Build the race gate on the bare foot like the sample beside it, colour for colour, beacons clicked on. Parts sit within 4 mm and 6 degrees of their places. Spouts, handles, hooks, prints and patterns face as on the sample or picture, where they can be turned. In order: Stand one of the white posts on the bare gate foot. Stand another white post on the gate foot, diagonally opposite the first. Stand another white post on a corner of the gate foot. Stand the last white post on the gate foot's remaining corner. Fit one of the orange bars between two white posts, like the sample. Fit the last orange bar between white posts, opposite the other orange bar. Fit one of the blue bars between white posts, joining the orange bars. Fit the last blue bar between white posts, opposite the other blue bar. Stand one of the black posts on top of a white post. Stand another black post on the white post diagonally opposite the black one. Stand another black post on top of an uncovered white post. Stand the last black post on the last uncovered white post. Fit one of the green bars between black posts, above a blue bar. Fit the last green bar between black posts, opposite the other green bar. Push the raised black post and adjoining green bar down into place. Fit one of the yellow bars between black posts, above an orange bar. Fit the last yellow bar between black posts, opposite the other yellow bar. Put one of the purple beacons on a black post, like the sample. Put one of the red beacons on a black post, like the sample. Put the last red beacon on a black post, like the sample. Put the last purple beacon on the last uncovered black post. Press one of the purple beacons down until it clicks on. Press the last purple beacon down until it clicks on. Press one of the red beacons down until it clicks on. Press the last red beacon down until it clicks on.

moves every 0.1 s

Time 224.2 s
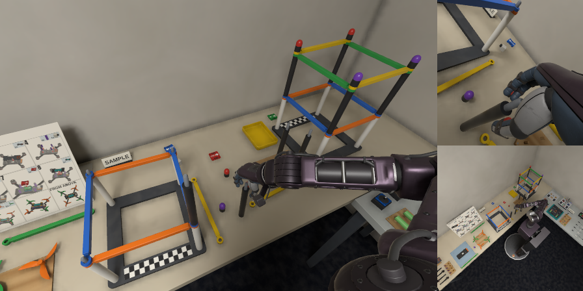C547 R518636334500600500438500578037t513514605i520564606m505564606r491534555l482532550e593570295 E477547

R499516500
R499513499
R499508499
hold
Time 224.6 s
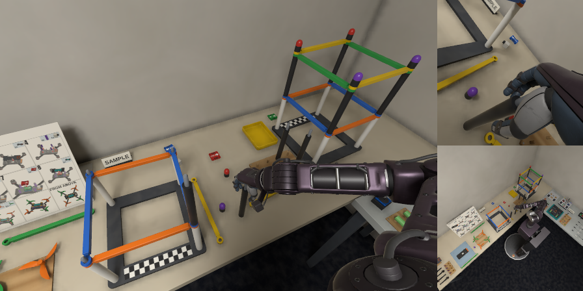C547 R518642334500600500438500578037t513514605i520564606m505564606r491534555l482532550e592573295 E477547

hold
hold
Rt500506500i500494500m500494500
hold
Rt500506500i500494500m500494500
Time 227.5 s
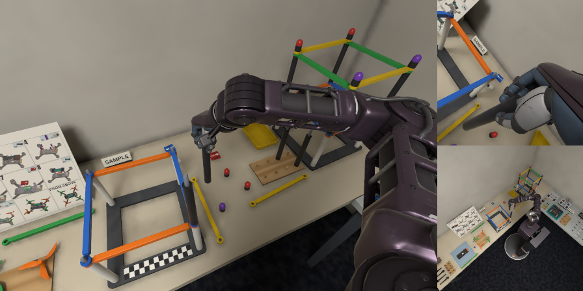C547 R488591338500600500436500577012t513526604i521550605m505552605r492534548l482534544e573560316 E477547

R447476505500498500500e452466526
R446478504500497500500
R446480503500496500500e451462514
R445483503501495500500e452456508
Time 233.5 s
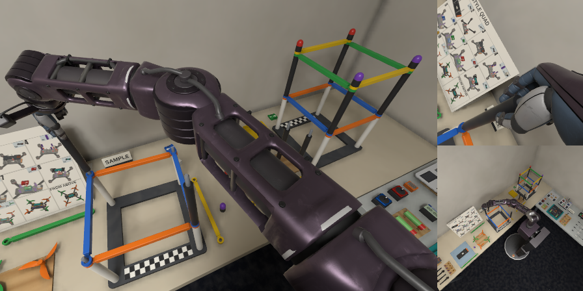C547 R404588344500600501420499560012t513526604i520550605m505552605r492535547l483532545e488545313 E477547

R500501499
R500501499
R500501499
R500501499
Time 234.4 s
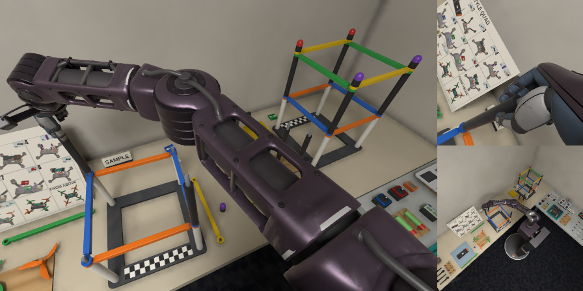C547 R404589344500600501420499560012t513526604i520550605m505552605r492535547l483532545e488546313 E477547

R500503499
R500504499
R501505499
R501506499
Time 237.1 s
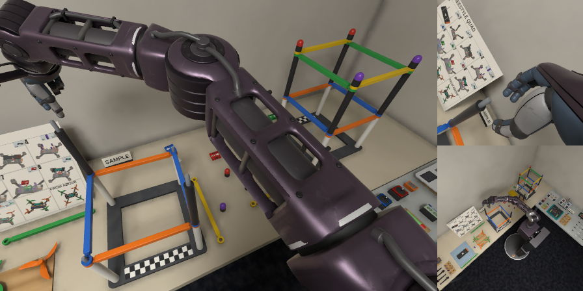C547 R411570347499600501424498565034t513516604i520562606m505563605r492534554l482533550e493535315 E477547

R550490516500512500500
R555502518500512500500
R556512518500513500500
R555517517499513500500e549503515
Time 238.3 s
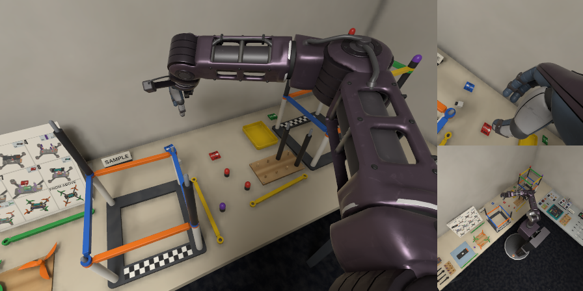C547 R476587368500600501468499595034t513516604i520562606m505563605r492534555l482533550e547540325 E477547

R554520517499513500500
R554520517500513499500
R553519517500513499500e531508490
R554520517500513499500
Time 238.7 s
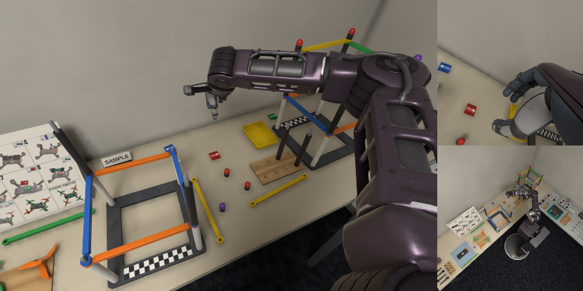C547 R498595375500600501485499599034t513516604i520562606m505563605r492534555l482533550e561545322 E477547

R554519517500513500500
R554520517500513500500
R554519517500513500500
R554519517500514499500
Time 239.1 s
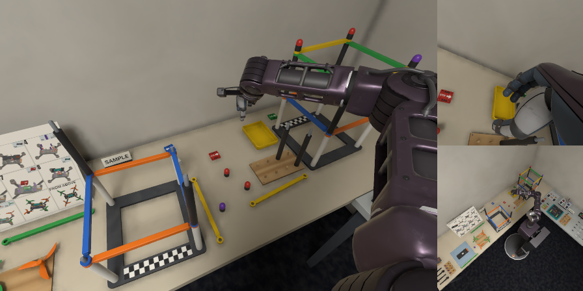C547 R517602381500600500500500600034t513516604i520562606m505563605r492534555l482533550e571549317 E477547

R555519517500514499500e516506490
R555520517500513500500e514505491
R554520517500513500500
R554520517501513500500
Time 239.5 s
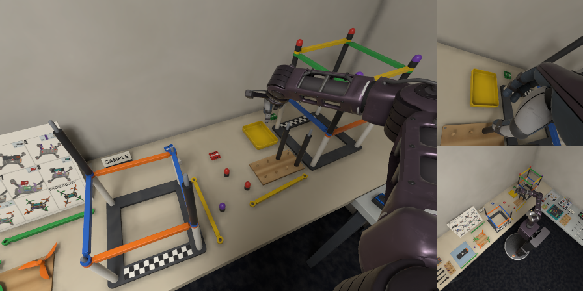C547 R541611389500600500521500598034t513516604i520562606m505563605r492534555l482533550e577552313 E477547

R552518517501513499500
R549517515500512499500
R540514512500510499500
R528509508501507500500
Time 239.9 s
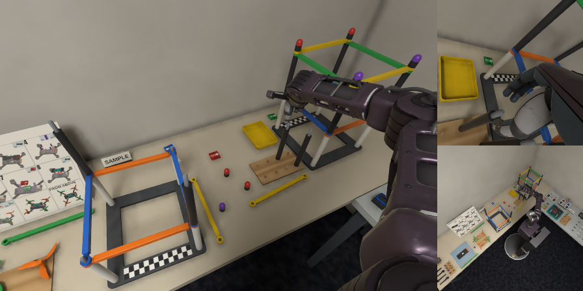C547 R559618394500600500536500593034t513516604i520562606m505563605r492534555l482533550e578555312 E477547

R514504504
R505501501
hold
hold
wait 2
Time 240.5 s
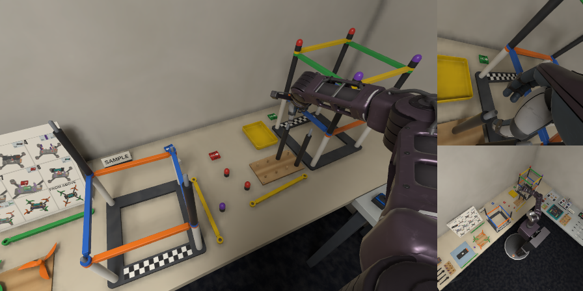C547 R562619395500600500537500593034t513516604i520562606m505563605r492534555l482533550e578556312 E477547

hold
R498499499
hold
hold
R499499498
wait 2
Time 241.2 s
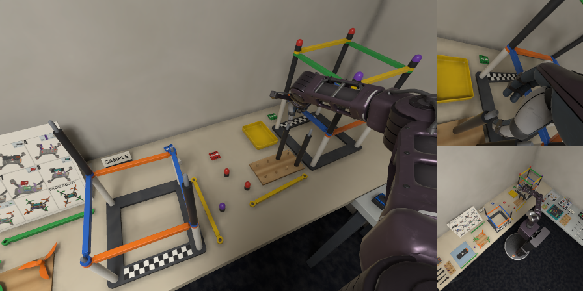C547 R562619395500600500537500593034t513516604i520562606m505563605r492534555l482533550e578556312 E477547

R500507499
R500515498499500500500
R499523498e493505504
R499525498e492507505
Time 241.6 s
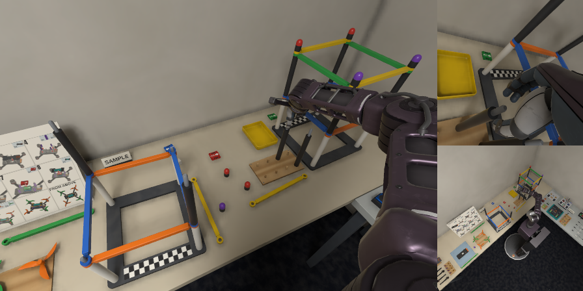C547 R562625395500600499537500593034t513516604i520562606m505563605r492534555l482533550e577558313 E477547

R499525499
R499523499
R499520499
R500518499
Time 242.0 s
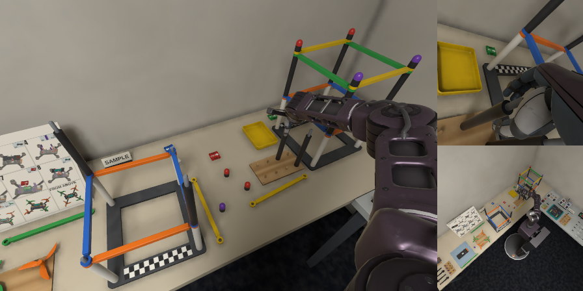C547 R562635395500600499537501593034t513516604i520562606m505563605r492534555l482533550e574562315 E477547

R499516498
R500512499
R500507498
hold
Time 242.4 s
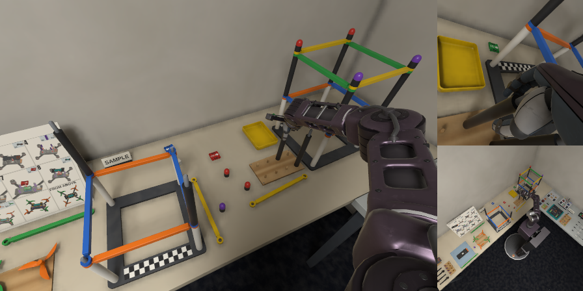C547 R562639395500600499537500593034t513516604i520562606m505563605r492534555l482533550e572565315 E477547

R499500498
hold
R499499499
Rt500505500i500493500m500495500
R499499500
Rt500505500i500493500m500495500
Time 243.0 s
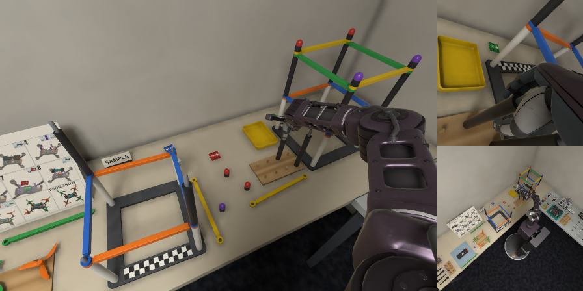C547 R562639395500600499537500593027t513519605i520558606m505559605r492534555l482533550e572565315 E477547

Rt500504500i500493500m501495500
Rt500504500i500493500m501495500
Rt500504500i500493499m500495500
Rt500504500i500492499m500494500
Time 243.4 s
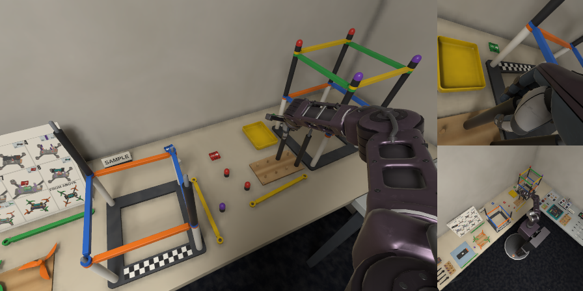C547 R562639395500600499537500593017t513523605i520551606m506554606r492534555l482533550e572565315 E477547

Rt500499500i500498499m500494500
Rm500494500
R499499499t500507499i499497499m500498499
Rt501515497i499494499m499498498r500500498l500500498
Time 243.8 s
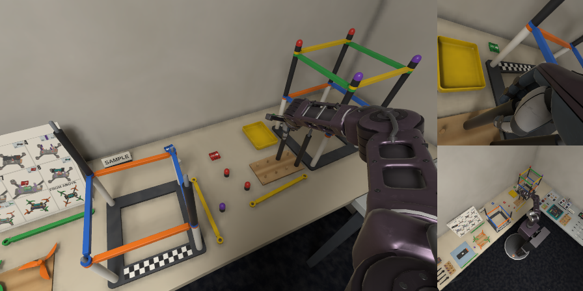C547 R562639395500600499537500593015t513521605i520548605m506549606r492534555l482533550e572565316 E477547

Rt501514497i499495499m500499498l501500498
R499495498i499494498m500496498r500500497
R499488498i498493497m500494497l501500498
R497479498t501511497r500500498
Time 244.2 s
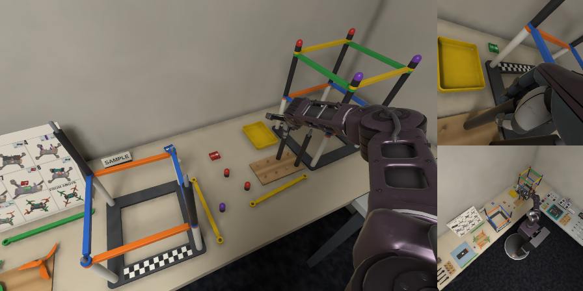C547 R562638395500600499537500593013t512524605i520548606m506552606r492534552l483533548e572564315 E477547

R494472497500499500500t502512496r500500498l500500498
R486469495500496500500r499500498l500500498
R475467492500493500500t502513496r499500498
R465468488500490500500i499493498r500500498l500500498
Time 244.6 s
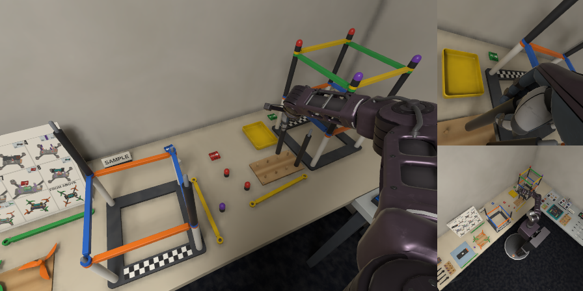C547 R556627394500600500533500595013t513524604i520548605m505551605r492534550l482533546e576559314 E477547

R456469485500487500500t502514496i499492497r500501498e503485500
R452472484500485500500t502515496i499491497m499493497l500501498e500485501
R450474484500485500500t502516495
R450475483500485501500r500501499
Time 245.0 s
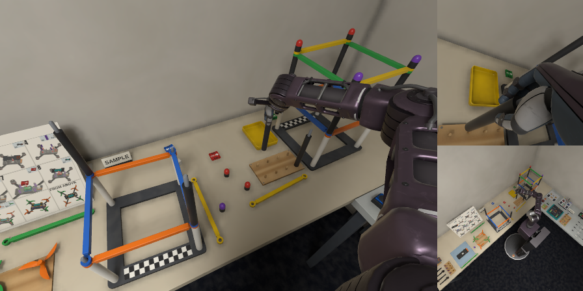C547 R541617389501600500517500599012t513524604i521548605m505551605r492535548l482533544e576554314 E477547

R450475483500485500500m500493497l500501499
R450475483500485500500
R449474484500485500500
R450474484499485500500e485488508
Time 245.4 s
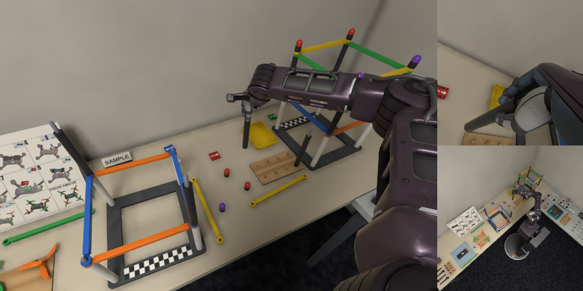C547 R519606383501600500494500600012t513525604i521547605m505551605r492535548l482535543e572551316 E477547

R449474484499485500500e482486509
R450475484500485500500e479487510
R450475483500485500500e479489509
R450475483500485500500e476488509
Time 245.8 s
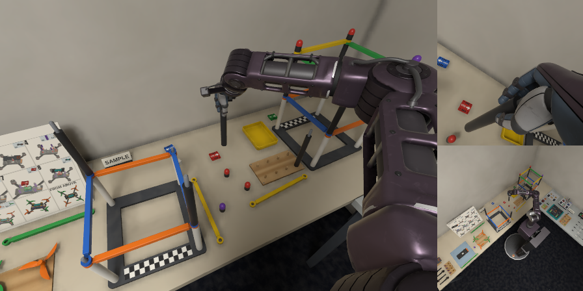C547 R499596377501600500474500596012t513525604i521547605m505551605r492535548l482535543e564546320 E477547

R450475483500485500500e473488509
R450475484500485501500e472488508
R450474484500485501500
R451475484500485500500
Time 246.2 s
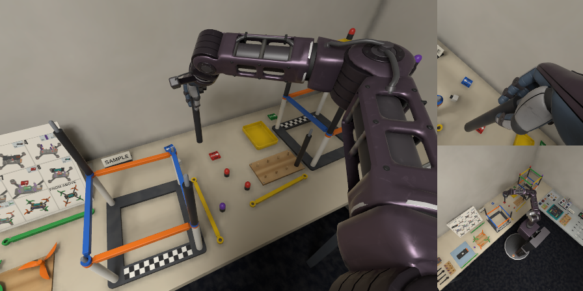C547 R480586371500600500454500589012t513525604i521547605m505551605r492535548l482535543e553540324 E477547

R454476484500486500500
R460479486500488500500i497491496r500501499l500501500
R470484489500491500500
R481490493500494500500
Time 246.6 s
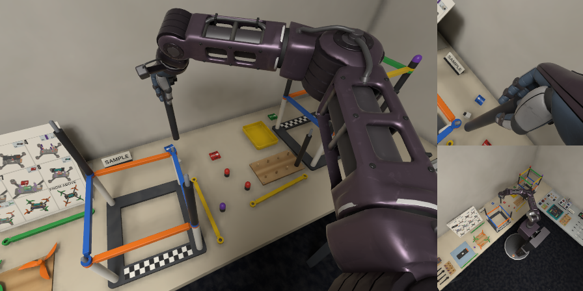C547 R464578366501600500440501580012t512525604i520547605m505551605r492536547l482535543e542537326 E477547

R491495496
Rt502513497i498492497m500494498
Rt502510497i499493497m500495498
hold
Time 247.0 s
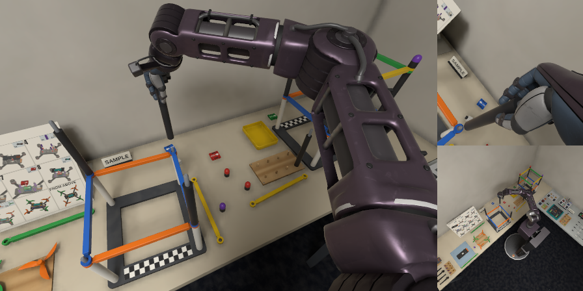C547 R462577366501600500438501579012t512524605i520547605m505551605r492536547l482535543e540537326 E477547

Rt502511497
Ri498494498
R500500498
hold
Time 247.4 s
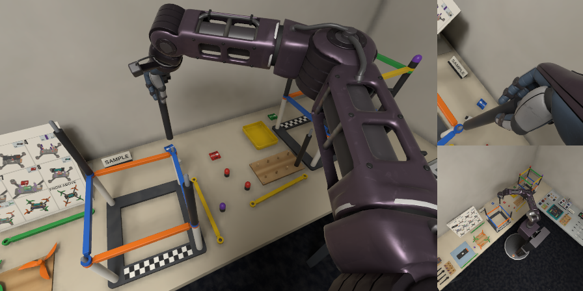C547 R462577366501600500438501579012t513524604i520547605m505551605r492536547l482535543e540537326 E477547

hold
hold
Rm500496498l501499501
hold
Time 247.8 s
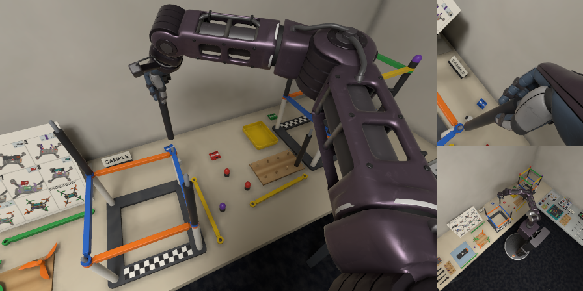C547 R462577366501600500438501579012t513524604i520547605m505551605r492536547l482535543e540537326 E477547

hold
Rl501499501
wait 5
R499506498
R499513498500500501500e501504501
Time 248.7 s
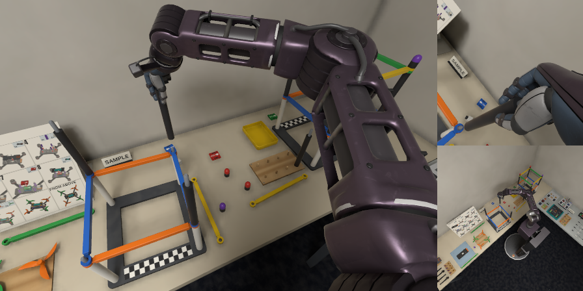C547 R462578366501600500438501579012t513524604i520547605m505551605r492536547l483534544e540537326 E477547

R499518498
R499518499
R499516499
R498514498
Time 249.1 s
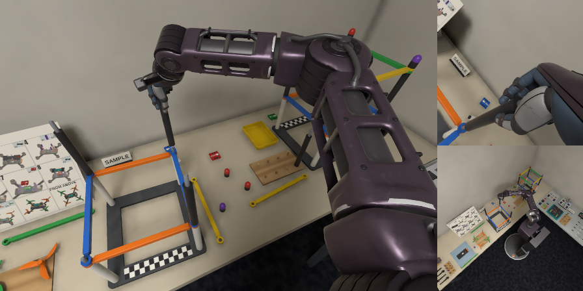C547 R462585366500600500438500579012t513524604i520547605m505551605r492536547l483534544e541540326 E477547

R499508498500500501500
hold
hold
hold
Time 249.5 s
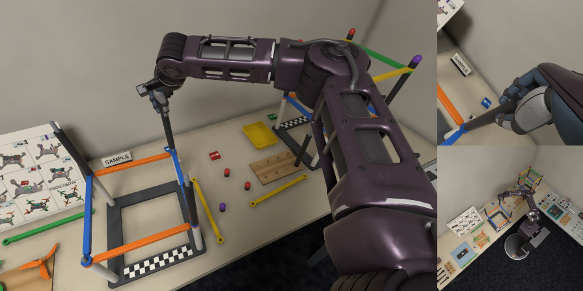C547 R462587365499600499438500579012t513524604i520547605m505551605r492536547l483534544e541542326 E477547

hold
R499500498
hold
hold
R500500498
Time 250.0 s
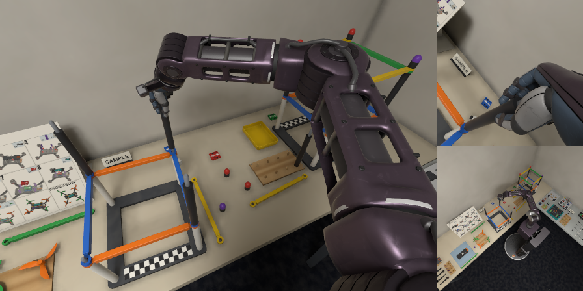C547 R462588365499600499438500579012t513524604i520547605m505551605r492536547l483534544e541542326 E477547

R500501498
hold
R499501499
R499501499
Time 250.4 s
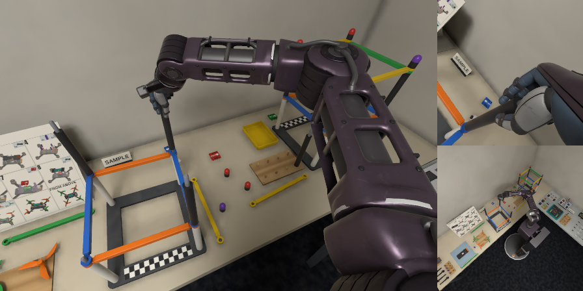C547 R462588365499600499438500579012t513524604i520547605m505551605r492536547l483534544e541542326 E477547

R499501498
R500501498
hold
hold
hold
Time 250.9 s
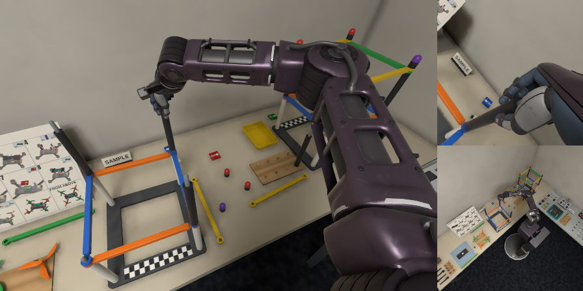C547 R462589365499600499438500579012t513524604i520547605m505551605r492536547l483534544e541543326 E477547

R499500499
R499501499
R499503499
R499505498
R500506498
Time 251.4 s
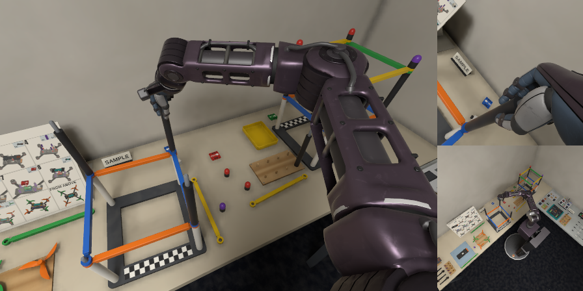C547 R461590365499600500438499579012t513524604i520547605m505551605r492536547l483534544e541543327 E477547

R500507499
R500507499
R500508499
R499509499
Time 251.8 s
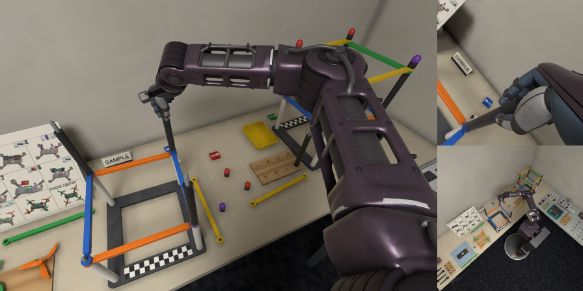C547 R462591365499600500438499579012t513524604i520546605m505551605r492536547l483534544e541544327 E477547

R499509499
R499507499i500498499l500499501
R500506499t499508498i500499500
Rt498507498
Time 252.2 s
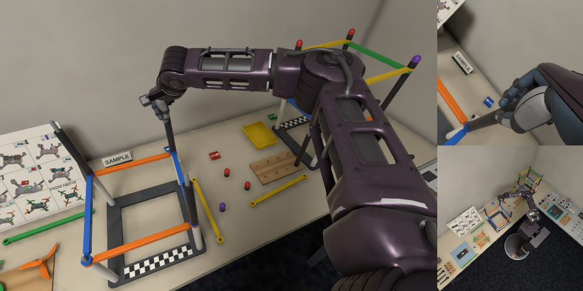C547 R461593365499600500438499579008t515527604i519543604m505551605r492536546l482533544e541545327 E477547

Rt497506498l500499501
Ri499500500
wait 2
R500503499
R499502499499500499500
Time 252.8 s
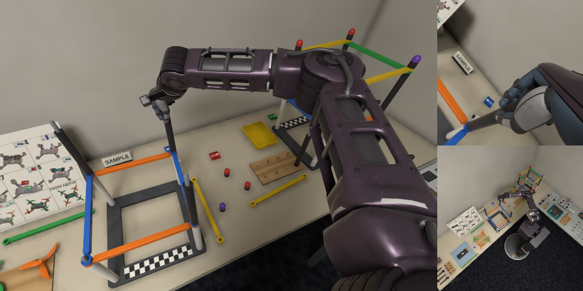C547 R462593365499600500438499579008t515527604i519544604m505551605r492537546l482532545e541545327 E477547

R498502500499500498500
R497502500499500498500
R497502499499500498500
R498502499
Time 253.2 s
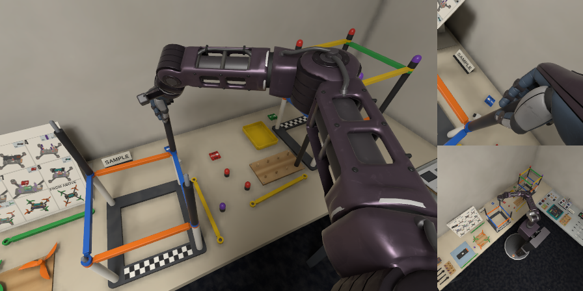C547 R461593365500600498438502579008t515527604i519544604m505552605r492537546l482532545e540545327 E477547

R498502499499500499500
R499502499
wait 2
Rt499503499m500498499
R500501499t500499500m500499500
R500500499t500498500i500502500m500502500
Rt500496500i500505500m500504500
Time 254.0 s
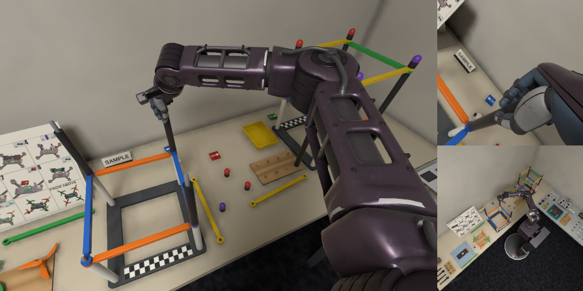C547 R461593365501600497438503579010t515525604i519544604m505552605r492536546l482532545e539545327 E477547

R499499499t499490500i500517501m500511500r500499502l500500501
R499497498t498488500i501520500r500498506
R499490498t498493500i501514500m500506500r500499504l500501503
R499482498t499499500i501505500r500499505
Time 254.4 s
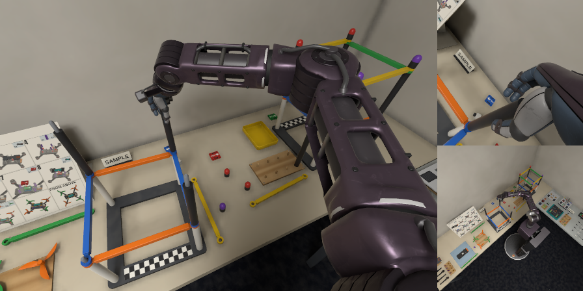C547 R461591365501600497438503579035t513515604i519563605m505562605r492535551l482532547e539544327 E477547

R500473498r500499504l501500502e500483498
R501467498t500501501r500499504
R504458499500501500500r500500502l500500501
R510455501500502500500r500500501l500500501
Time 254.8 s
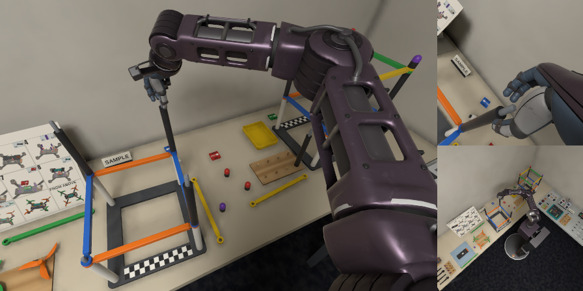C547 R461580365501600497438503579034t513516605i520562605m505562605r492534555l482532549e540537326 E477547

R520459503500504500500
R530472504500505500500l500500501
R541491506501507500500
R549506508501509499500e538504493
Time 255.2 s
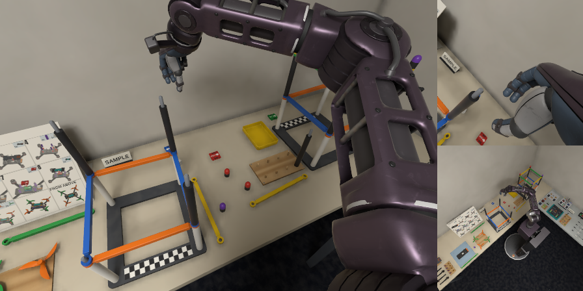C547 R475569368501600498445502584033t513516605i520562605m505562605r492534555l482532550e548533324 E477547

R553518509500509499500e542509491
R553523509500509500500e540512490
R552526508500509500500
R552526508501509500500
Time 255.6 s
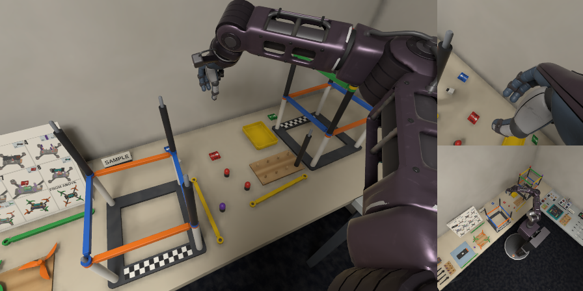C547 R496578372500600498456502590033t513516605i520562605m505562605r492534555l482532550e564538320 E477547

R552526508501509499500
R553526509500509499500
R552526509500509500500
R552525509500509500500
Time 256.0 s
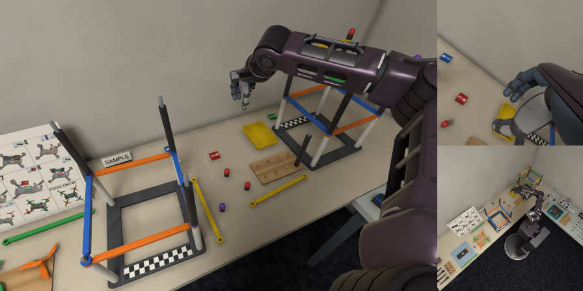C547 R517588375500600498467502595033t513516605i520562605m505562605r492534555l482532550e577544313 E477547

R553526509501509500500e526509481
R553525509501509499500
R552526509501509499500
R552526508500509500500
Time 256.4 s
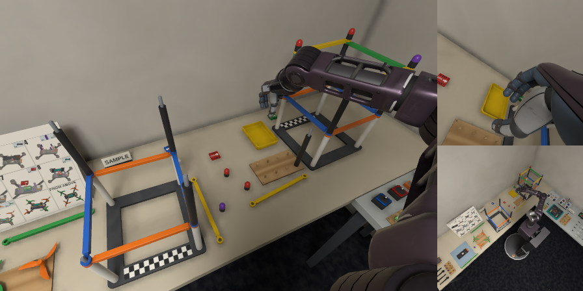C547 R538599379501600499479501598033t513516605i520562605m505562605r492534555l482532550e586548306 E477547

R553526509500509500500
R552525509501509500500
R552525509501509499500
R552526509501510499500
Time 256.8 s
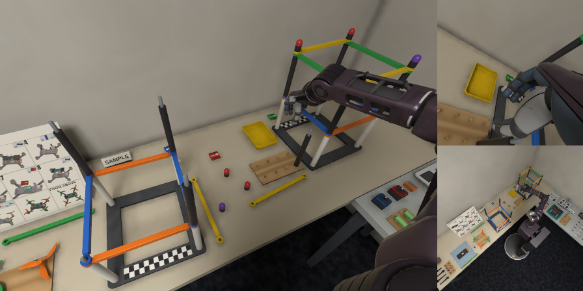C547 R559609383500600499491501600033t513516605i520562605m505562605r492534555l482532550e591552301 E477547

R550525509501509500500
R547523508501508500500
R539518506501507500500
R527513504500505499500
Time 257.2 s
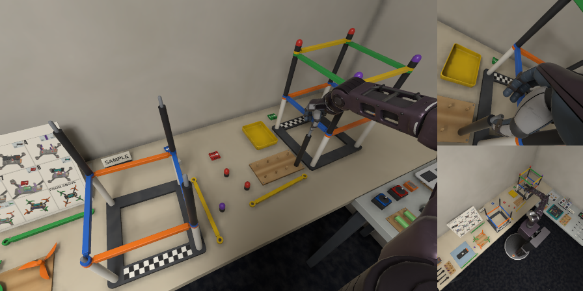C547 R576618386500600500502500600033t513516605i520562605m505562605r492534555l482532550e592555300 E477547

R514506502
hold
R499499499501500500500
hold
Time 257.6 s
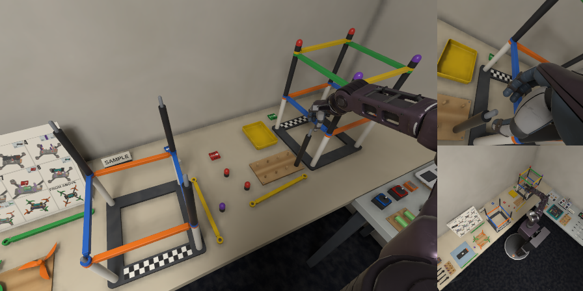C547 R579619386500600500503500600033t513516605i520562605m505562605r492534555l482532550e592555300 E477547

R499500499
hold
hold
R498507499
R498515499
